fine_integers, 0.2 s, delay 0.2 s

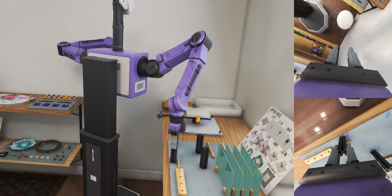R -111 -480 102, 0 0 -100, 98 20 0, 25. L 393 351 293, 0 0 -100, 71 71 0, 33. Base. Camera -1137 -930 666, 82 49 -29, 53 -85 5
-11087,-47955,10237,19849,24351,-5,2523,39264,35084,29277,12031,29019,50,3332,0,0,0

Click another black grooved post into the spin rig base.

-11082,-47963,12985,19845,24350,-1,0,39266,35063,29279,12031,29021,47,3332,-1,1,1
